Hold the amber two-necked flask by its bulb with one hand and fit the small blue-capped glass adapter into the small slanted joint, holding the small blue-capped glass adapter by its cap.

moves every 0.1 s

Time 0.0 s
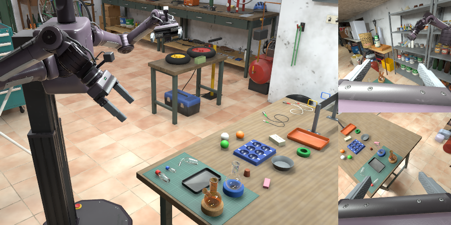C527 R470611473568573497492504400110e355591473 L496585599495507400402518506110e437616697

R499499501 L499499501
Re498492503
Re493484506
R498499500e489480509
Re490478511
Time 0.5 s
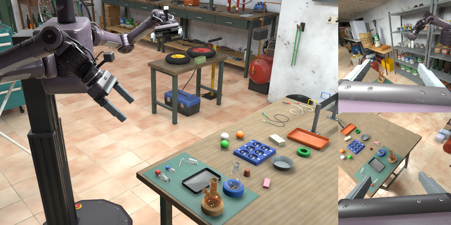C527 R470611473568573497492504400110e352585475 L497585599495507400402518506110e437616697

Re492478511 L498500500
R502504501500499499485 L498506496502499501460
R507513499500498497500 L498517489505498503460
R512522497501496496500 L498528481509496505460
R517530496501494495500 L498539474512494508460
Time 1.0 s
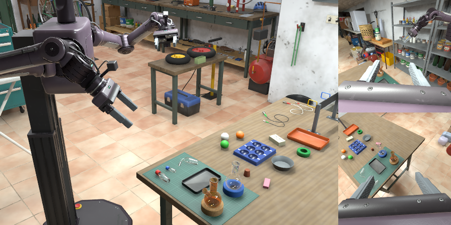C527 R474618472571570501497505400095e351581477 L496594593499517401401511503060e438616697

R520535496501494494500 L498545471513492509471
R520537496501494493500e510515491 L497547471514491509500
R520536496501494493500e510515488 L497546472514491508500
R520535497501494493500e513512487 L497545472514491508500
R520535497501494493500e517512485 L497546473513490508500
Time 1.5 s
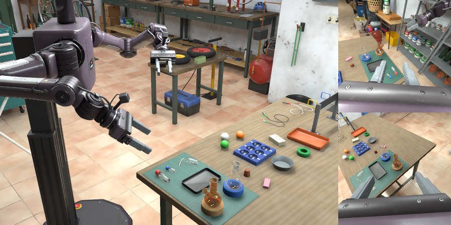C527 R487639470578561512510507401095e356588472 L495621576510543410401495487038e443620690

R521535497501494493500e520512484 L498546473513489508500
R521535498500494493500e522510484 L498545474513489507500
R521536498500495493500e525513484 L498546474513488507500
R521535498501495493500e527512484 L498546475512488507500
R521535499501494493500e531513484 L498546475512488506500
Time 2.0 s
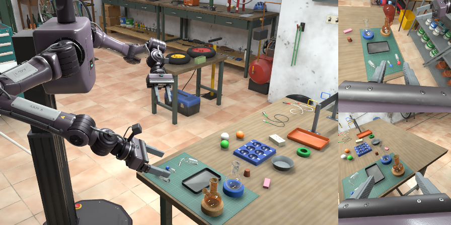C527 R499660468584550522521507403095e369595463 L495647560520565427408487463038e451625677

R521534499500494493500e534514485 L499546475512487506500
R522533499500495493500e537513486 L499545476512486505500
R519530500501495493500 L498541480511488504500
R515522499500497495500e541494487 L498530485508491503500
R511515499499498496500e554475485 L499523489506493502500
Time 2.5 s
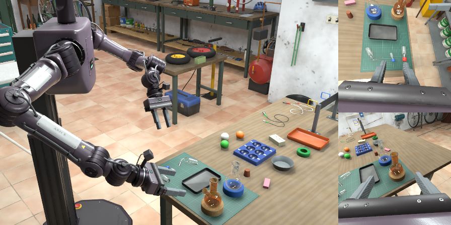C527 R510676467587541529530504405095e389598456 L495669548527579446419489442038e457629659

R509515501500498496500e564476489 L499522490505493502500
R513518502501497496500 L499525488506492502500
R518522501500496494500 L500533484507490502500
R521526503500496493500 L501539482508488503500
R522525507501496493500e553539520 L502539484509487502500
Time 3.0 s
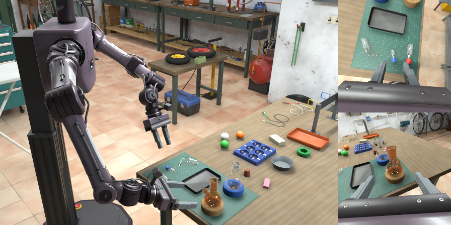C527 R520689467587532536538502407095e427596456 L496688540532587463432494427038e458632643

R520522509501496493500e530545520 L501536487509488501500
R514517507501497495500e518539518 L501528492506491501500
R510509505500498496500e509527514 L501518496504494500500
R505503504e503515507 L501508500
L499502501500499500500
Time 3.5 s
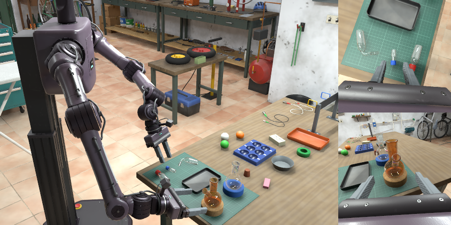C527 R526696470588526540542500409095e436613464 L497699536535591476442500419038e456633629

hold
R499498500
hold
hold
R498498502 L499498501
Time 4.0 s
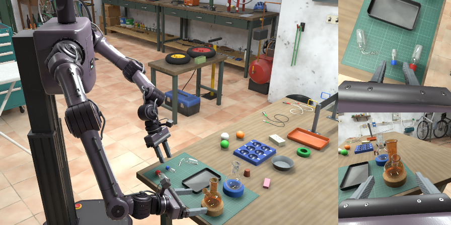C527 R526696470588526540541500409095e436613464 L497699536534591476442500418038e456633629

R498497502 L498498501
hold
R498498501 L499499501
hold
R499498501500500500487 L499499501500500500494
R503499503 L499501500
R508501505 L501505500500499500500
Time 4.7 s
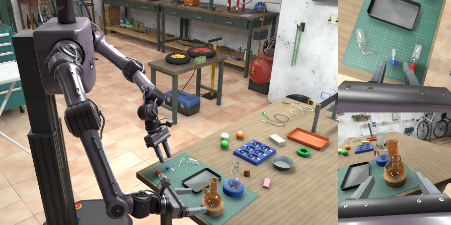C527 R526696470588526540542500409095e436613464 L497700536534591476442500418038e456633629

R514503508e504511507 L502510500
R520505511 L502514500500498500500
R523505512 L502515500
R523505512500501500500 L502516499500498499500
R519504510 L501513500
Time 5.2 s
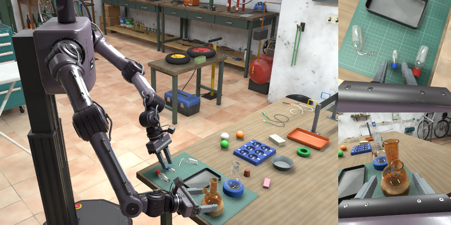C527 R538700476588526540541500409082e441619469 L499708535535591477445501416032e455633627

R512502507 L499509501499499500500
R506500504 L499504501499499500500
R501499503 L499501501
hold
R499498501500500500460 L499499501500500500468
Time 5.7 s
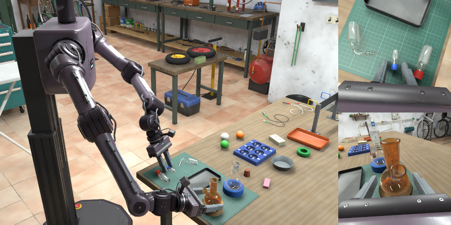C527 R542701478588526540541500409082e442621472 L499711535536591477446500416032e455634626

R499498501500500500460
R499498501500500500460
R498498501500500500460
R498498501500500500460
R498498501500500500490
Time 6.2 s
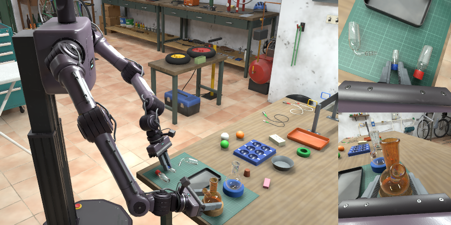C527 R542701477588526540541501409063e442621472 L500711535536591477446500416015e455634626

R499498501499500500490
R499498501499500500490
hold
hold
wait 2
R498487501 L498490500496495503500e497505502
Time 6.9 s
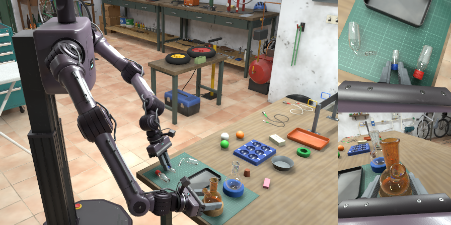C527 R542700477588526540541500409063e443621471 L499710535535591477447499415015e455634626

R497475503 L497479499491489507500
R492466511496496499500e489465479 L496471498486482511500
R486464522493491499500e479464477 L494466496482477515500
R479473532492489499500 L493464495482475518500
R473485540491489499500 L493463493482475520500
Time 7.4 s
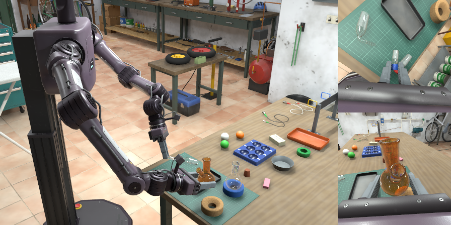C527 R535685488583530547552490415063e434603460 L497692532523589461489463408015e450641630

R472493543491489498500 L493463491483475521500
R472498543491488498500 L492465491485476522500
R471500543491488498500 L491464490486476523500e501496486
R470500543492488498500e490498497 L491463491487477524500e514486495
R471500543492488497500e491500497 L491463491488478526500e519481499
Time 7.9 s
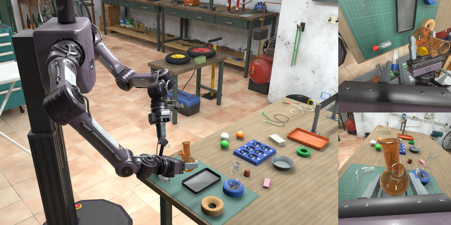C527 R519685512573536559568474431063e427598456 L493672527507582443549448430015e448642625

R471500542492488497500 L491464490489478527500e520480501
R474500539493489497500 L492467490491480525500e519480502
R476500534494490497500 L493471491493483523500e516481503
R481500527496492498500 L497483494495489517500e512485503
R486500519497495499500 L501495498497494510500e509490504
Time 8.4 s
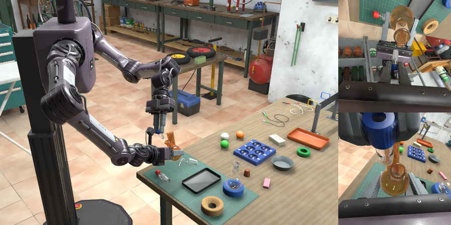C527 R507686530563539567577463448063e425597456 L491659522494574433585468457015e456632627

R492500511498497499500 L502500500498497505500e505495502
hold
hold
hold
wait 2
L498499502
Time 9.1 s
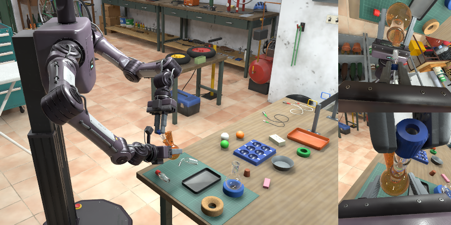C527 R506686531563540567578462450063e425597456 L491659522493573432586470459015e457631628

hold
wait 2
L499500501
L500502501501500499500e503496501
L500503502e504495503
L500503502e504495504
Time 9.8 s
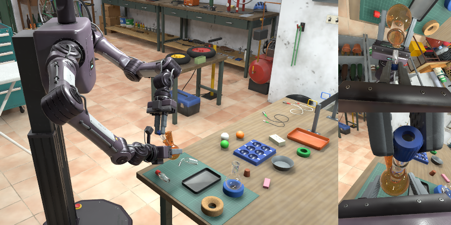C527 R506686531563540567578462450063e425597456 L491660522494573432586470459015e458631629

L500502502500499499500e504495503
L500503502e503496503
L501503502e504495502
L501504502e504495502
L501504502e503496501
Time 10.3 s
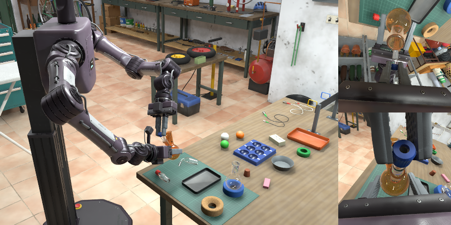C527 R506686531563540567578462450063e425597456 L492662523495574432586469459015e460629631

L501504503
L501504503
L501504503
L501504502
L501504502
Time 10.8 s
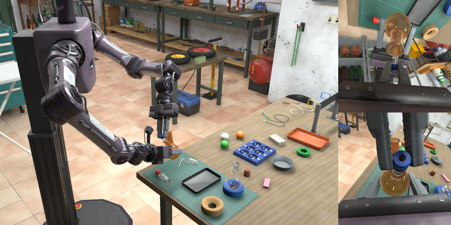C527 R505686531563540567578462450063e425597456 L494665523495573432586469460015e460629632

L500504502
L500504503
L501505504
L502506504
L503507504
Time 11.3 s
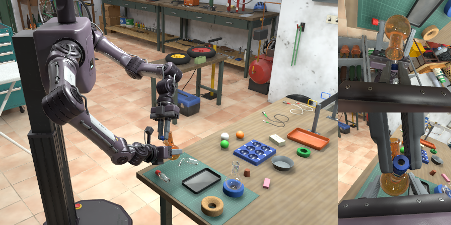C527 R506686531563540567578462450063e426598456 L494667523494573431586469459015e459630633

L503508505
hold
hold
hold
L500503503
L499500502502499499513
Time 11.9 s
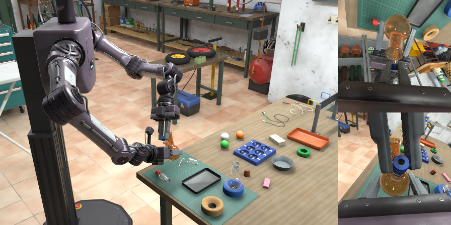C527 R506687532563540567578462450063e426598456 L495667524494572431586469459015e459630633

L499500502
hold
hold
hold
hold
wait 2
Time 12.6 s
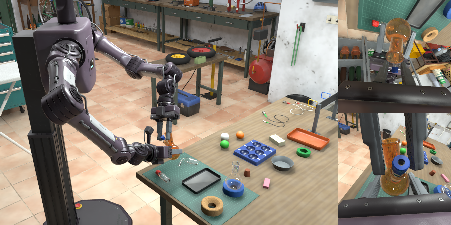C527 R506686531563540567578462450063e425597456 L495667524495574432586469459028e459630633

L497491504
L495482507
L495475512
L496470516e511484514
L497470519e515476520
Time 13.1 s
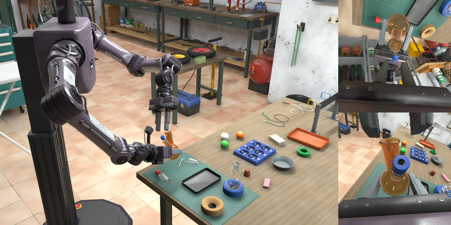C527 R505686531563539567578462450063e425597456 L493657528495574432586469460028e462626637

R500499499 L498471521e514474522
R505499491501503502500 L498474521e512474522
R512498481503506503500 L499478519e510475519
R519497471505509503500 L500484515e507478516
R524497464505511504500 L500489511e505482512
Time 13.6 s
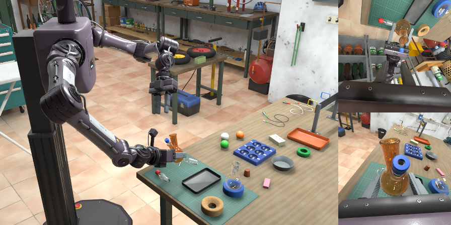C527 R511685523567539563574468442063e425597456 L493644539495574433586469460028e467613650

R526498461506512505500 L500493506
R526497461506512504500 L499497503
R525497461506512504500
R525497461506512504500
R525498461507512503500
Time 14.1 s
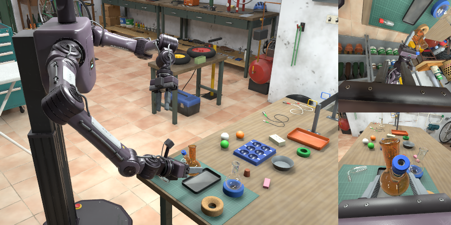C527 R526685501576539552561482423063e426597456 L494643540495574432586469459028e468611652

R526499461507512503500
R526501461507512503500
R524504463507512502500
R518513471506510501500
R512520480504507501500
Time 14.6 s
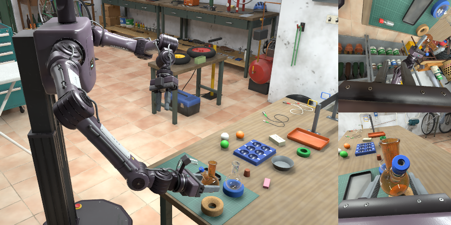C527 R540688480584536540544497410063e433604460 L494643540495574432586469459028e468611652

R506521490
R501517498
R498509501
hold
hold
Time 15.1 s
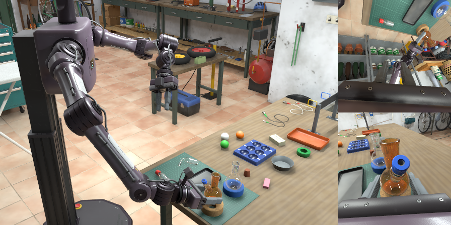C527 R542696477585536538542498409063e436610463 L494643540495574432586469459028e468611652

hold
R499503501
R499508501
R499509501
R499507500
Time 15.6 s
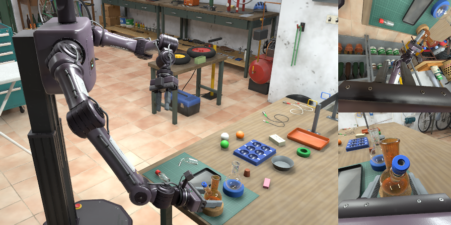C527 R542700477585536538542498409063e438613465 L494643540495574432586469459028e468611652

R499505501
R498503501500501500500
hold
R499500501e506502504
hold
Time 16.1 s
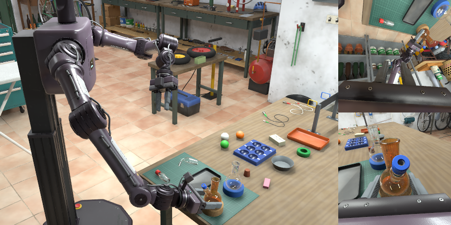C527 R542701477585536538541498409063e439615466 L494643540495574432586469459028e468611652

R499500501500500500525
hold
hold
hold
hold
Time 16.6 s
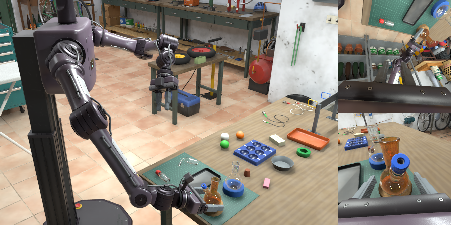C527 R542702477585536538541498409088e439615466 L494643540495574432586469459028e468611652

hold
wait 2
R490495497
R481490493
R473484489
R468480488
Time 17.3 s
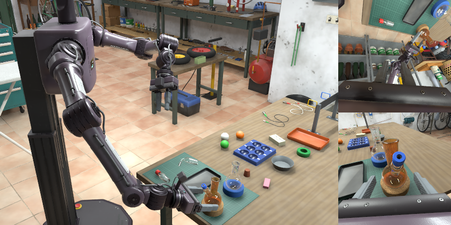C527 R535698474585536537541498409088e434610462 L494643540495574432586469459028e468611652

R467477487
R469477488500499500500
R477481492
R486486496
R493493498
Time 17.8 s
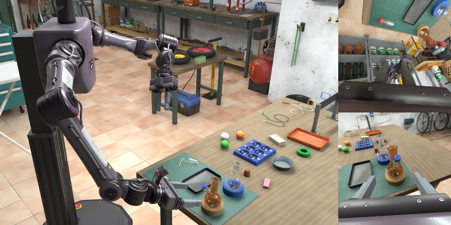C527 R521688468585536538541498409088e422598455 L494643540495574432586469459028e468611652

hold
R499499501
hold
hold
hold
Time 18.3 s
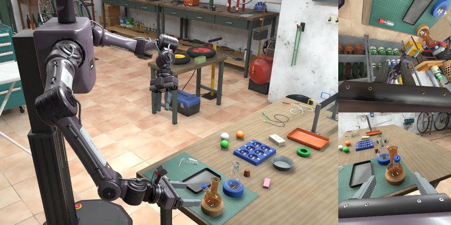C527 R521687468585536538541498409088e421598455 L494643540495574432586469459028e468611652

hold
hold
hold
hold
hold
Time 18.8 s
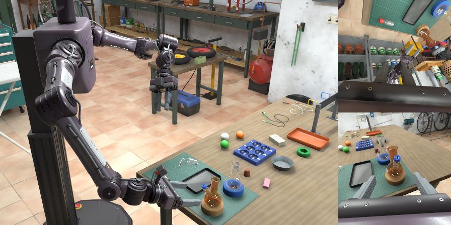C527 R521687468585536538541498409088e421598455 L494643540495574432586469459028e468611652

done
